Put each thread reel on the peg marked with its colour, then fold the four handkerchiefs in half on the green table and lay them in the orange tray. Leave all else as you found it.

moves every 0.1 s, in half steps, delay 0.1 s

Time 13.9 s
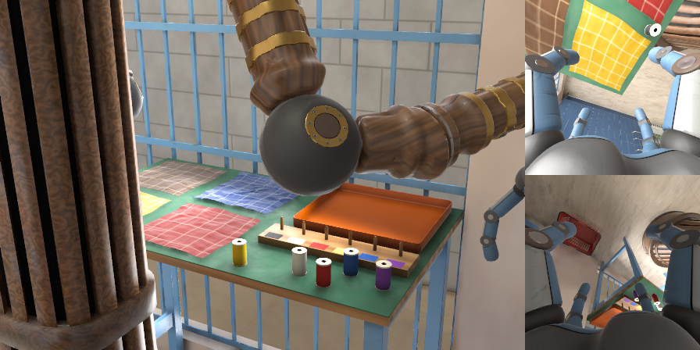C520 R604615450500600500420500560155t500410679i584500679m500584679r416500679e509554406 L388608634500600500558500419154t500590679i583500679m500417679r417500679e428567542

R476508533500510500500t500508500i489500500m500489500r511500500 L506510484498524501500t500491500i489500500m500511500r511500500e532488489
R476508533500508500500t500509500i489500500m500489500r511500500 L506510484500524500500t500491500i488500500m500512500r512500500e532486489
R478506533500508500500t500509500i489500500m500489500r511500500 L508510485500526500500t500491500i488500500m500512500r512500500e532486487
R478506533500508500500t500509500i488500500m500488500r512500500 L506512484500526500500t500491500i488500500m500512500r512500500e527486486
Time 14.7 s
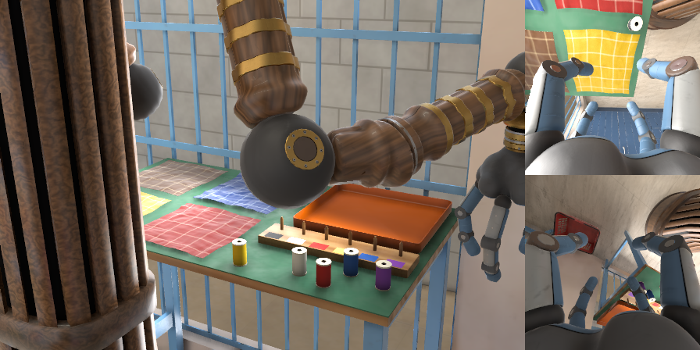C520 R594618465500600500430500571104t500433679i556500679m500556679r444500679e504561415 L392613627500600500522500402101t500566679i555500679m500445679r445500679e435564535

R476508533500508500500t500513500i487500500m500487500r513500500 L506512484500526500500t500487500i487500500m500513500r513500500
R476508533500508500500t500513499i494500499m500494499r506500499 L506510484500524500500t500487500i494500500m500506500r506500500
R478506535500508500500t500513499i494500499m500494499r506500499 L508510483500524500500t500487500i495500500m500505500r505500500
R478506535500510500500t500513500 L506512484499526498500t500494499i498500499m500502499r502500499
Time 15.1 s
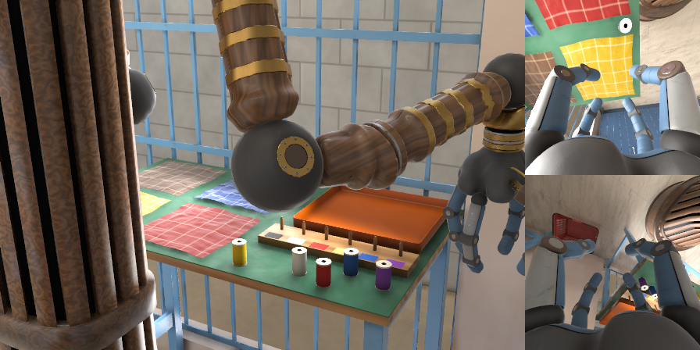C520 R590620473500600500435500576074t500450679i543500679m500543679r457500679e501564420 L394616624499600500502500400072t500549679i543500679m500457679r457500679e434565529

R476508533500510500500t500504498i490500497m500490497r510500497 L506512484498526499500t500494497i487500496m500513496r513500496
R476506533502508499500t500501500i499500500m500499500r501500500 L506510484500524500500t500497500i498500500m500502500r502500500
R478506533502508499500t500501500i499500500m500499500r501500500 L506510484500524500500t500497500i496500499m500504499r504500499
R477506531501508502500t500511497i489500496m500489496r511500496 L508510483500526500500t500489497i487500495m500513495r513500495
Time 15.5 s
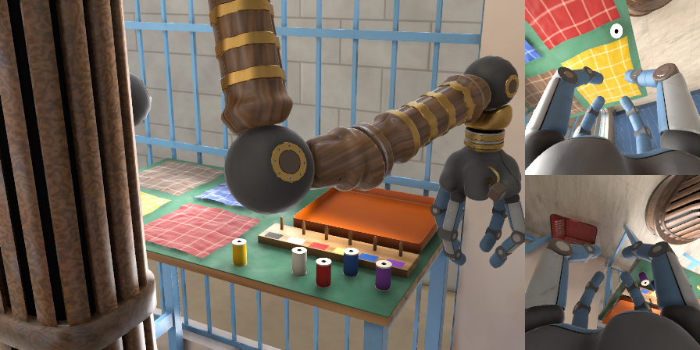C520 R585623482500600500441500581061t500457678i538500678m500538678r462500678e499566423 L396619620500600500480500402058t500542678i536500678m500464678r464500678e432565524

R476508533501508502500t500500501i502500501m500502501r498500501 L506512484500526500500t500498501i503500501m500497501r497500501
R476508535500510500500t500501500i499500500m500499500r501500500 L506512484500526500500e504496482
R476506533500510500500t500497502i507500503m500507503r493500503 L506510484498526501500t500504502e517490487
R478506533500508500500 L506510484498524501500e515490488
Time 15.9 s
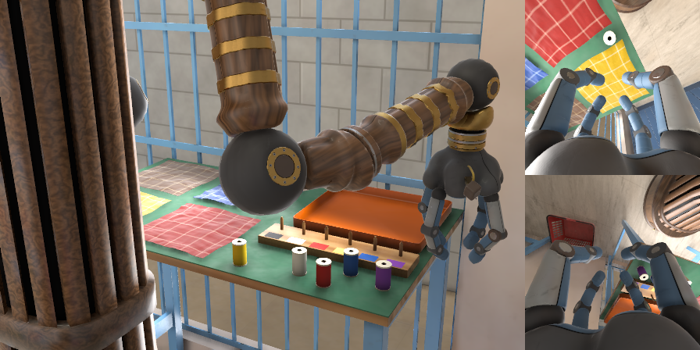C520 R580624488500600500446500584056t500461678i536500677m500536677r464500677e497568427 L398621617500600500462500407056t500539679i537500678m500463678r463500678e433564519

R478506533500508500500 L508512483499524498500e517490485
R476506533500508500500 L508512483499526498500i501500500m500499500r499500500e522486488
R478506533500508500500 L506510484500526500500e517490485
R478508533500510500500 L506510484500524500500e517490485
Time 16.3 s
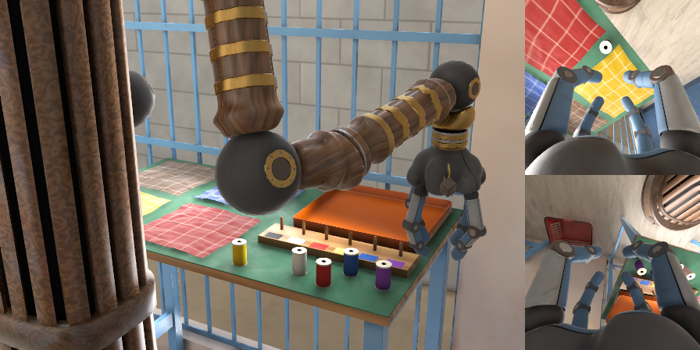C520 R576626497500600500453500588059t500460679i539500679m500539679r461500679e496569431 L400624613500600500442500418059t500540679i539500679m500461679r461500679e437562516

R476508533500510500500 L506510484500524500500e519486487
R476506533500508500500 L506512484500526500500e512488484
R476506533500508500500 L506512484500526500500e515490486
R476506533500508500500 L508510483500526500500e520486488
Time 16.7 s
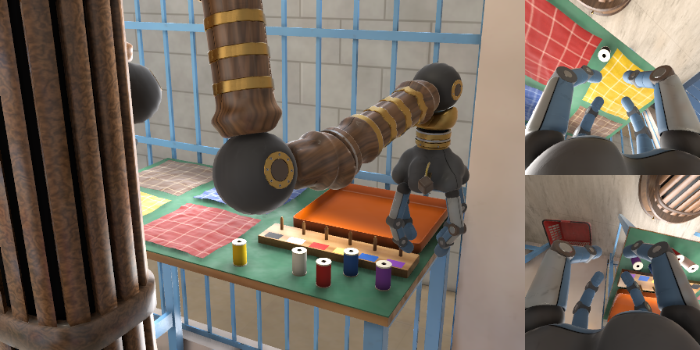C520 R571628504500600500458500591059t500460679i539500679m500539679r461500679e495571434 L402626610500600500429500430059t500540679i539500679m500461679r461500679e441559513

R478506533500508500500 L508510483500524500500e513488486
R478508533500510500500 L506512484500524500500e513488486
R478506533502510499500 L506512486500526500500e518486489
R478506533502508499500 L506510484500526500500e511490487
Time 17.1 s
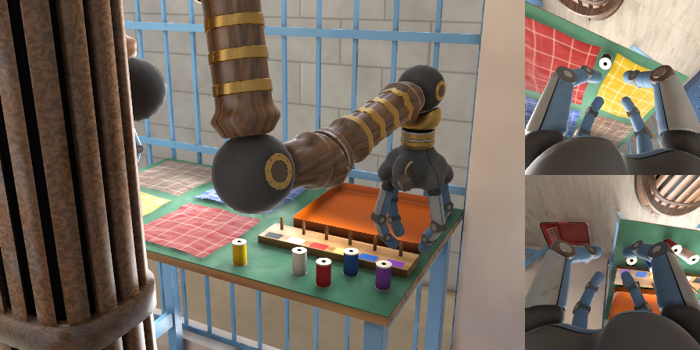C520 R567630511500600500465500594059t500460679i539500679m500539679r461500679e494572438 L404629606500600500416500445059t500540679i539500679m500461679r461500679e444556510

R476508533500508500500 L506510484500524500500e511490487
R476506533500508500500 L508512483500524500500e518486489
R478506533500508500500 L508512483500524500500e508490485
R481506528500508500500 L505508486500522500500e503494487
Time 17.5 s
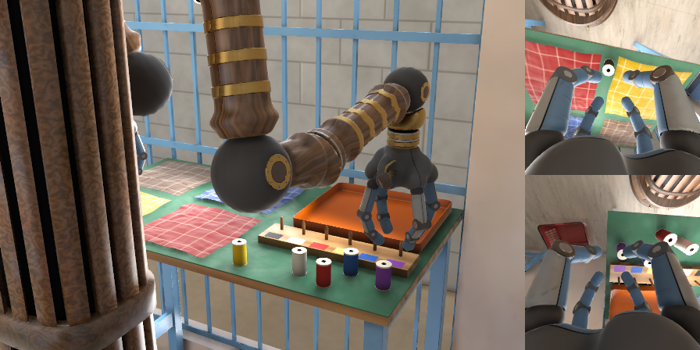C520 R562632519500600500471500596059t500460679i539500679m500539679r461500679e494573441 L406632603500600500407500462059t500540679i539500679m500461679r461500679e446554507

R482504524500506500500 L503506489500518500500e506492492
R486502516500504500500 L502506491500514500500e512490497
R491500511500504500500 L500504494500510500500e515490500
R493500506
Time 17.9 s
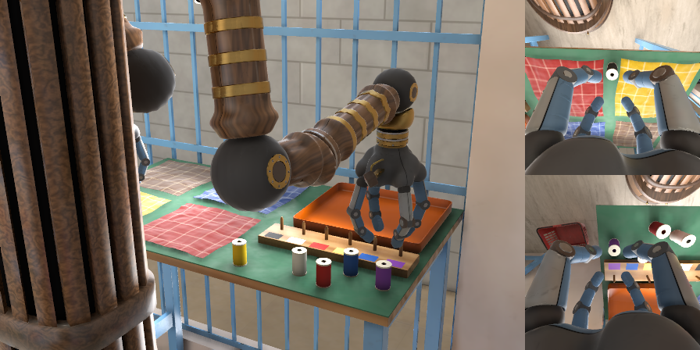C520 R559633524500600499476501597059t500460679i539500679m500539679r461500679e494573444 L408633600500600500403500476059t500540679i539500679m500461679r461500679e449552506

L499500498
hold
hold
hold
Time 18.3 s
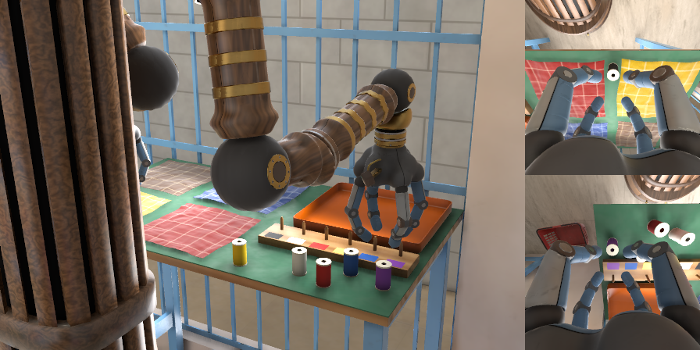C520 R559634524500600500476500597059t500460679i539500679m500539679r461500679e494573444 L408633600500600500403500476059t500540679i539500679m500461679r461500679e449551506

hold
R498498499 L496500499
R496496499
hold
L496498499
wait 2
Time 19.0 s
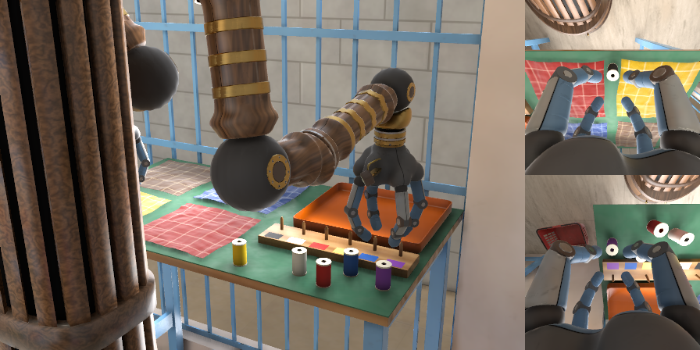C520 R559633524500600500476500597059t500460679i539500679m500539679r461500679e494573444 L407633600500600500403500476059t500540679i539500679m500461679r461500679e449552506

R498504499t500502499i497500499m500497499r503500499 L498506501t500498499i498500499m500502499r502500499
R498510499t500505498i493500497m500493497r507500497 L498512501t500495498i492500497m500508497r507500497
R498516499t500501500i499500500m500499500r501500500 L498518499t500500501i499500500m500501500r501500500
R498522499t500502500i496500499m500496499r504500499 L498524499t500498499i496500499m500504499r504500499
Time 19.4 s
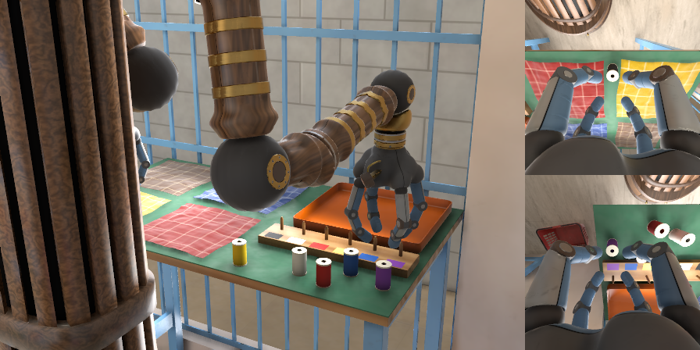C520 R559635524500600499476501597052t500463678i535500677m500535677r465500677e493573443 L407635600500600500403500476052t500536677i535500677m500465677r464500677e448552506

R498528499t500499502i502500502m500501502r498500502 L498530501t500501501i502500502m500498502r498500502
R498532499t500499500i501500500m500501500r499500500 L498534501i501500501m500499501r499500501
R496532499t500504499i495500499m500495499r505500499 L498534501t500497499i496500499m500504499r503500499
R496532499t500502500i499500500m500499500r501500500 L498532501t500499500i499500500m500501500r501500500
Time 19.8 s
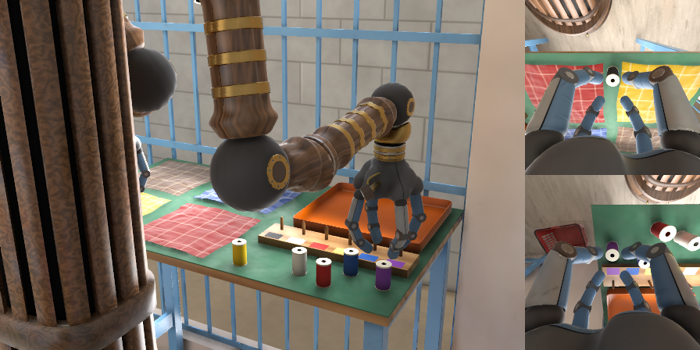C520 R559642524500600499476501597053t500463679i536500678m500536678r464500678e493573443 L407642600500600499403500476054t500537679i536500678m500464678r463500678e447553507

R498530499t500501500i499500500m500499500r501500500 L498530501
R498528499t500504499i494500498m500494498r506500498 L498528499t500497499i495500498m500505498r505500498
R498524499t500500501i502500501m500502501r498500501 L496526499t500497501i498500501m500502501r502500501
R498522499t500503499i496500499m500496499r504500499 L498526499t500498499i497500499m500503499r503500499
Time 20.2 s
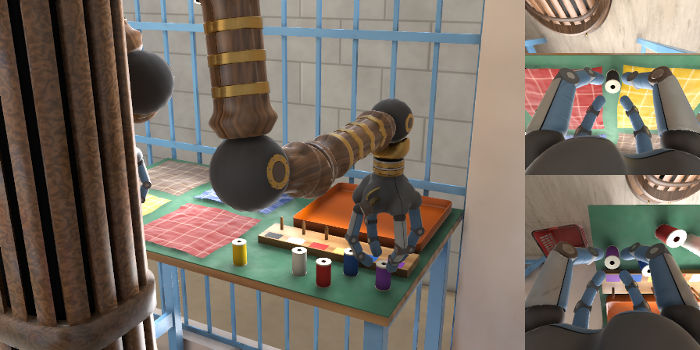C520 R558649524500600499476501597045t500467678i531500677m500531677r469500677e493573443 L407649601500600500403500476047t500534678i532500677m500468677r467500677e446554508

R498520499t500500501i502500502m500502502r498500502 L498522501t500501501i502500502m500498502r498500502
R498516501t500503499i497500499m500497499r503500499 L498518501t500499499i498500499m500502499r502500499
R498510501t500507497i491500496m500491496r509500496 L498512499t500494498i492500497m500508497r508500497
R496508499t500500501i501500501m500501501r499500501 L498508499t500501500i499500500m500501500r501500500
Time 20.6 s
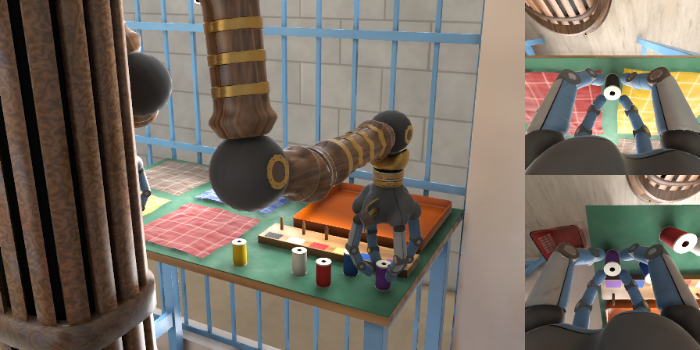C520 R559654524500600499476501597039t500470677i529500677m500529677r471500677e493573444 L407654600500600500403500476042t500532677i530500677m500470677r470500677e445555508

Lt500498499i495500498m500505498r505500498
Rt500496502m500506503 Lt500502502i505500502m500495502r496500502
L498500501t500499500i499500500m500501500r501500500
Rt500505500i495500500m500495500r505500500 Lt500502501i503500502m500497502r497500502
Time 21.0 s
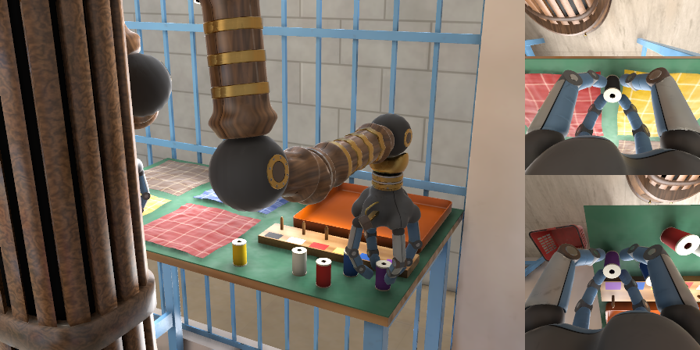C520 R558655524500600500476500597045t500468679i532500679m500532679r468500679e493573443 L407655600500600500403500476041t500532678i529500677m500471677r470500677e445555508

Rt500505500i495500500m500495500r505500500 Lt500497501i498500502m500502502r502500502
Rt500505500i495500500m500495500r505500500 Li498500501m500502501r502500501
Rt500505500i495500500m500495500r505500500 Lt500496500i496500500m500504500r504500500
Rt500505500i495500500m500495500r505500500 Lt500495500i495500500m500505500r505500500
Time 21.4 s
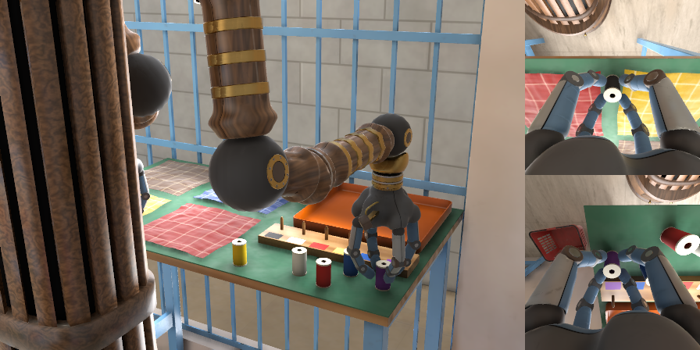C520 R558655524500600500476500597033t500474679i527500679m500526679r473500679e493573443 L407655601500600500403500476037t500529679i527500679m500473679r472500679e445555508

Rt500505500i495500500m500495500r506500500 Lt500495500i495500500m500505500r505500500
Ri494500500m500499500r503500500 Lt500495500i495500500m500505500r505500500
Rt500502499i498500499m500497499r503500499 Lt500495500i494500500m500505500r505500500
Rt500506497i492500496m500490495r510500495 Lt500498499i496500498m500504498r504500498
Rt500510495i486500492m500484492r516500492 Lt500494496i490500494m500510494r510500494
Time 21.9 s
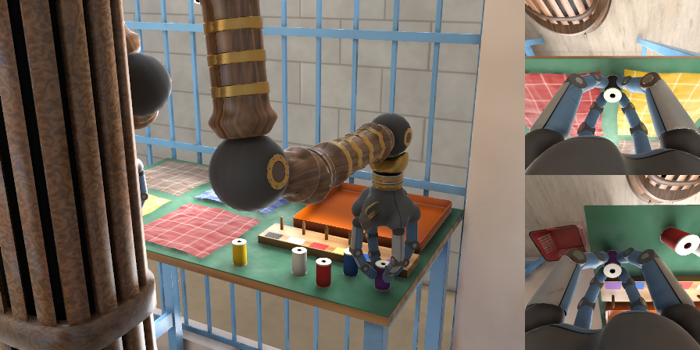C520 R558654524500600500476500597028t500477679i523500680m500525680r476500680e493573443 L407654601500600500403500476028t500524680i523500680m500477680r476500680e445555508

Rt500509495i487500493m500486492r514500492 Lt500489493i483500490m500517490r517500490
R498498501m500487493 Li482500490m500517490r518500490
Ri488500494r513500493 Lr517500491
Rm500487494 Lm500516491
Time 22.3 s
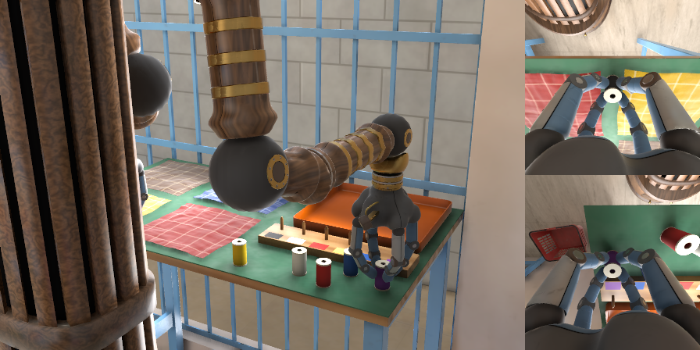C520 R558655524500600499476500597026t500478679i522500679m500523679r477500679e493573443 L408655601500600500403500476025t500523678i522500678m500478678r477500678e445555508

hold
Lm500516492
hold
R498494499 L498496499
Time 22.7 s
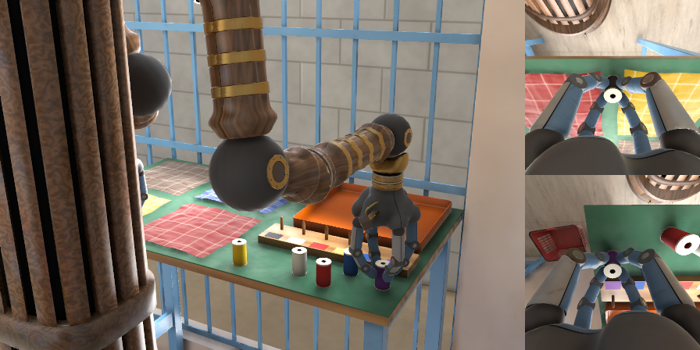C520 R558655524500600500476500597026t500478679i522500679m500523679r477500679e493573443 L407655601500600500403500476025t500523678i522500678m500478678r477500678e445555508

R498488499 L498490499
R498482499 L498482499
R498474501 L498474501
R498466501 L504468499
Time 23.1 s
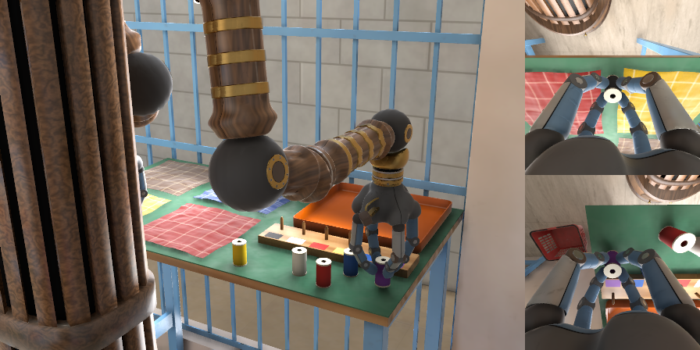C520 R558651524500600500476500597026t500478679i522500679m500523679r477500679e493573443 L407651601500600500403500476025t500523678i522500678m500478678r477500678e446554508

R501460502 L510462497
R501456504 L518458497
R502456508 L528458495
R505460511 L540462493
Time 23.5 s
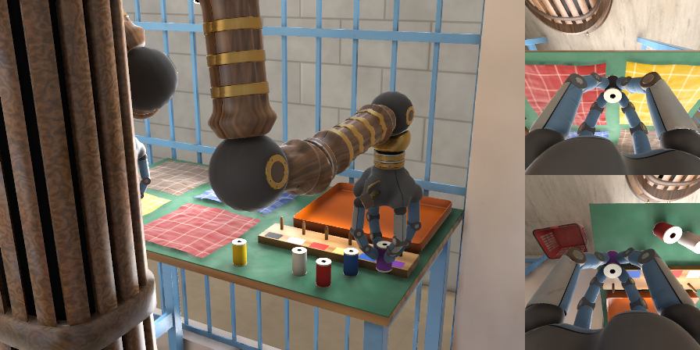C520 R559642525500600500476500597026t500478679i522500679m500523679r477500679e493573444 L412642600500600500403500476025t500523678i522500678m500478678r477500678e450551505

R507466517r513501494 L550468493
R508474521 L560474492
R513480525 L564480491
R514486529i488499494 L570488489
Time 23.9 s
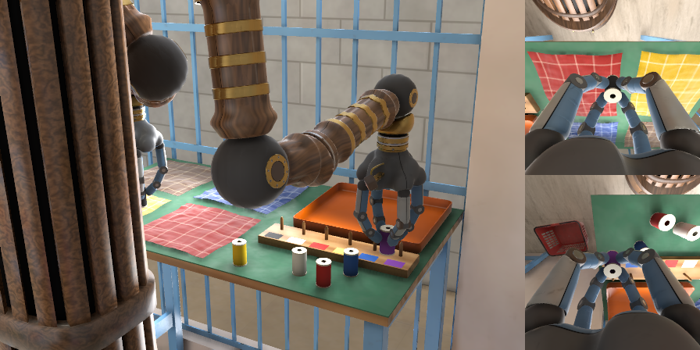C520 R562636529500600500476500597026t500478679i522500679m500523679r477500679e493575451 L425636598500600500403500476025t500523678i522500678m500478678r477500678e455545501

R515494533 L574496488
R517498533 L576500490
R517498533 L576500490
R519498532 L574498488
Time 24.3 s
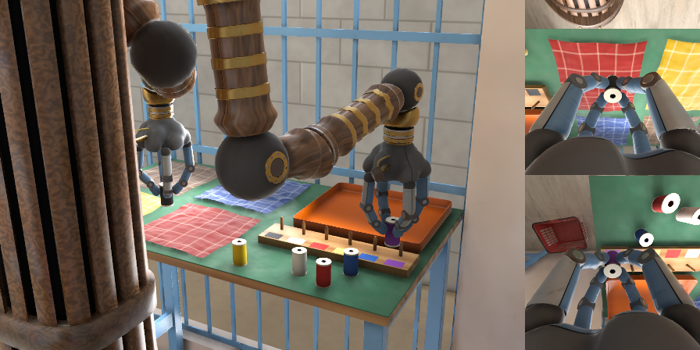C520 R566635537500600500476500597026t500478679i522500679m500523679r477500679e494576463 L443635596500600500403499476025t500523678i522500678m500478678r477500678e459539497

R518498535 L575498488
R517498533i487500493m500486493r514500493 L578500489
R516500527i488500494m500487494r513500494 L574500490
R511502524 L575498488
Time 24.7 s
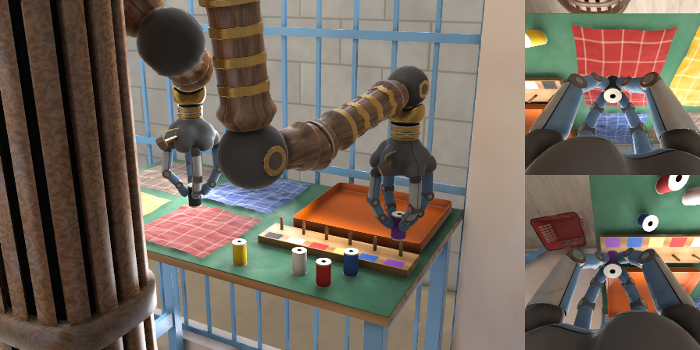C520 R571636544499600499476500597026t500478679i522500679m500523679r477500679e494576475 L460635594499600500403499476025t500523678i522500678m500478678r477500678e463534494

R508504523 L575498488
R507508517 L575498488e501496498
R505508511 L576498490e485516498
R502506506 L574500490e486518502
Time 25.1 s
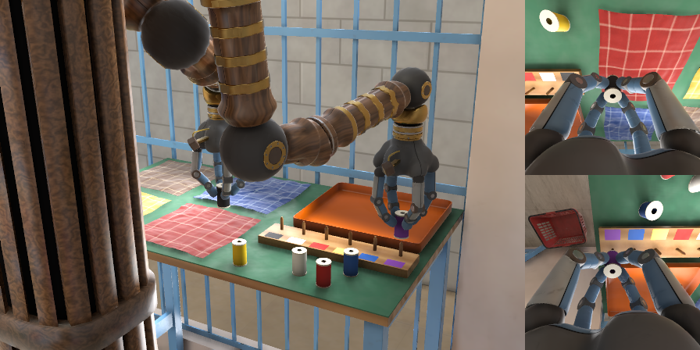C520 R573638548500600499476501597026t500478679i522500679m500523679r477500679e494576481 L478635591499600500403499476025t500523678i522500678m500478678r477500678e463534493

R499502502 L574500490e496510507
R499500502 L574500488e501506510
R498500501 L570500489
L562504491
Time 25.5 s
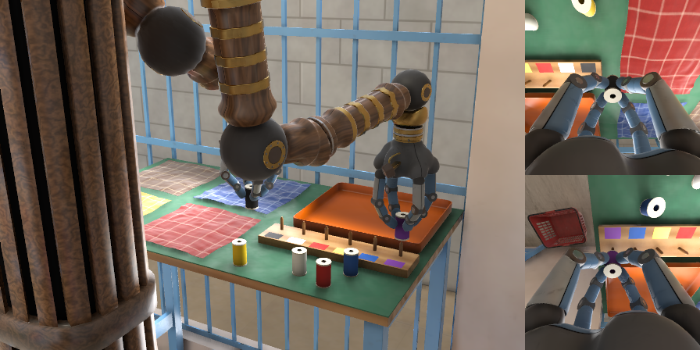C520 R573639549500600499476500597026t500478679i522500679m500523679r477500679e494576481 L495636589499600500403499476025t500523678i522500678m500478678r477500678e463535495

L556506491
L547508491
L538506494
L526506495
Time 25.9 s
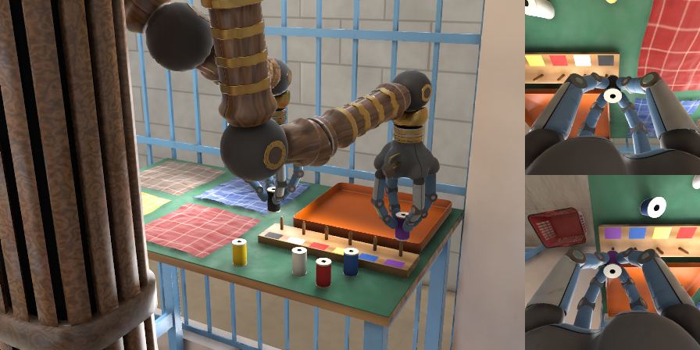C520 R573639549500600500476500597026t500478679i522500679m500523679r477500679e494576481 L506638588499600500403499476025t500523678i522500678m500478678r477500678e465533498

L516504498
L508502498
L502500499
hold
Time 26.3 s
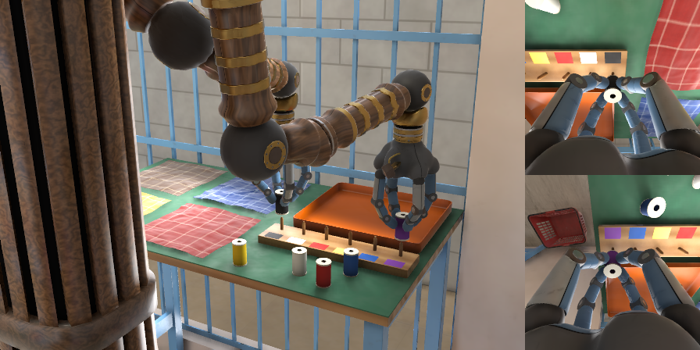C520 R573639549500600500476500597026t500478679i522500679m500523679r477500679e494576481 L509639587500600500403499476025t500523678i522500678m500478678r477500678e466533499

hold
hold
R498500501 L496500499
R498504501i488499494r514501493 L496504499
R496506499 L496506501
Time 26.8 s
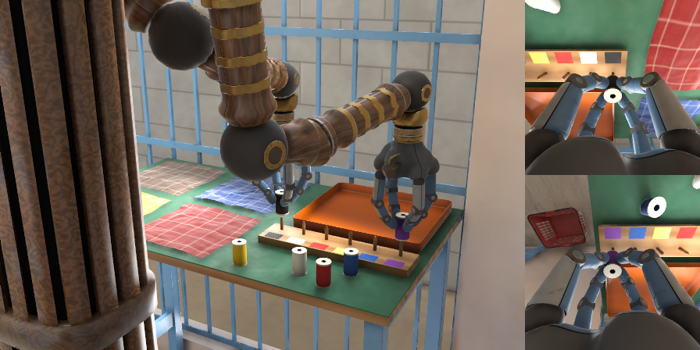C520 R573639549500600500476500597026t500478679i522500679m500523679r477500679e494576481 L509639587500600500403500476025t500523678i522500678m500478678r477500678e465534499

R496508499 L496508501
R498508499 L498510499e504498507
R498508499 L498510499
R498508501 L498508499
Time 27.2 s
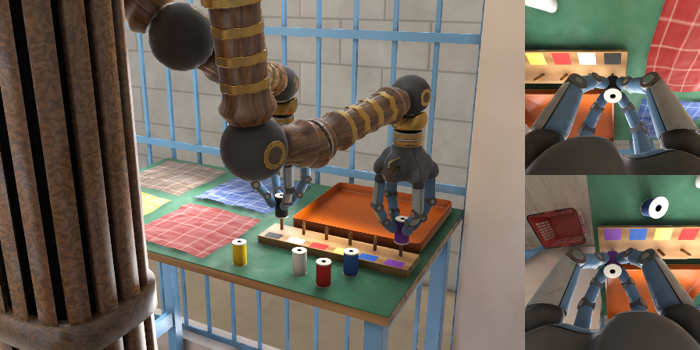C520 R573642549500600499476501597026t500478679i522500679m500523679r477500679e494576481 L509642587500600500403500476025t500523678i522500678m500478678r477500678e466534500

R496510501 L496510499
R496510499 L498512499
R498512499 L498512501
R498514499 L498514501
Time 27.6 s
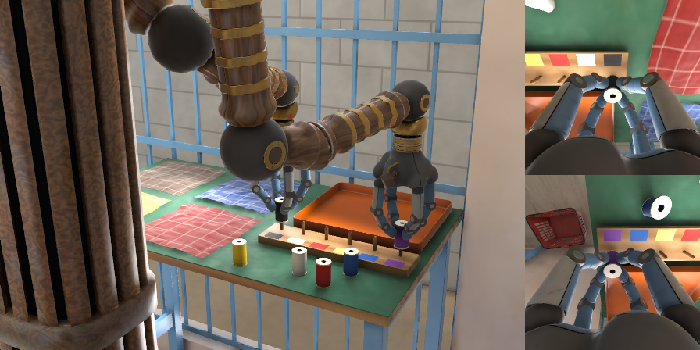C520 R573645549500600499476501597026t500478679i522500679m500523679r477500679e494576481 L509645588500600500403500476025t500523678i522500678m500478678r477500678e465535501

R498516499 L498516499
R498516499 L498518499
R498516499 L498516499
R498512501 L498512499
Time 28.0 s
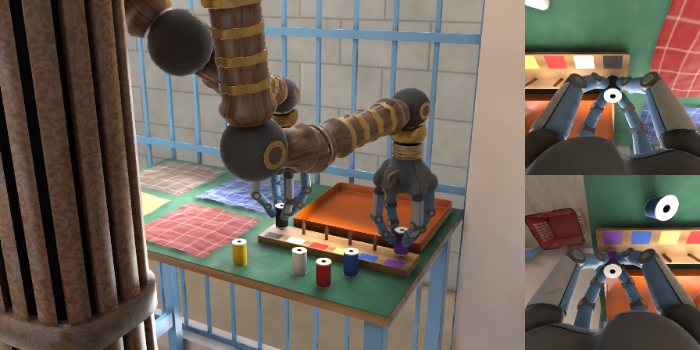C520 R573649549500600499476500597026t500478679i522500679m500523679r477500679e494576481 L509649587500600500403499476025t500523678i522500678m500478678r477500678e464537503

R496508501 L498508501
L496504501
hold
R498500499i488500494
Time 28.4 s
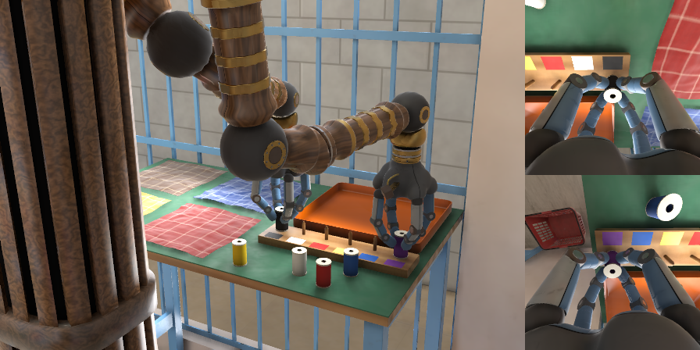C520 R573650549500600500476500597026t500478679i522500679m500523679r477500679e494576481 L509650588500600500403500476025t500523678i522500678m500478678r477500678e464537503

hold
Rt500506497i490500495m500489495r511500495 L498500499t500492496i487500493m501512494r513499494
Rt500502499i497500498m500496498r504500498 Lt500497499i495500498m500504498r504500498
Rt500499500i501500500m500501500r499500500 Lt500501500i501500500m500499500r499500500
Rt500499500i501500500m500501500r499500500 Lt500501500i501500500m500499500r499500500
Rt500498500i502500500m500502500r498500500 Lt500502500i502500500m500499500r498500500
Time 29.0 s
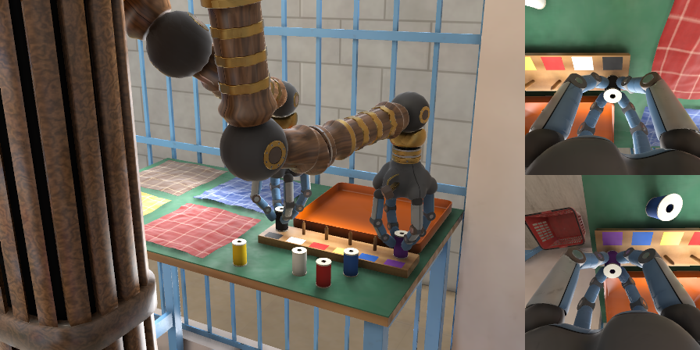C520 R573650549500600500476500597029t500476679i524500679m500525679r475500679e494576481 L509650587500600500403500476028t500524678i524500679m500476679r476500679e464537503

Rt500498500i502500500m500502500r498500500 Lt500502500i502500500m500498500r498500500
Rt500494500i506500500m500506500r494500500 Lt500506500i507500500m500493500r494500500
Rt500491500i509500500m500508500r492500500 Lt500508500i508500500m500491500r492500500
Rt500493500 Lt500506500i507500500
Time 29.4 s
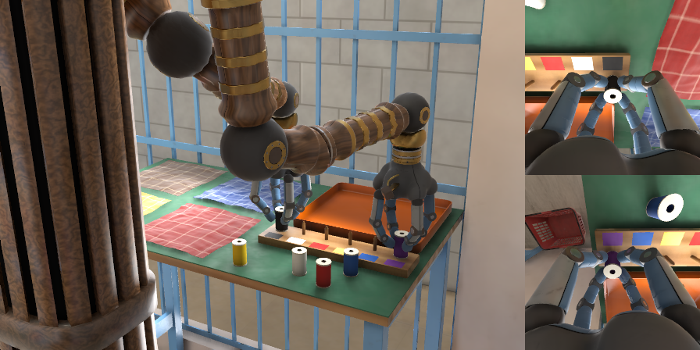C520 R573650549500600499476500597040t500470679i529500679m500530679r470500679e494576481 L509650588500600500403500476040t500531678i530500679m500471678r471500679e464537503

hold
hold
Lr499500500
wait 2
R498490499 L498490499
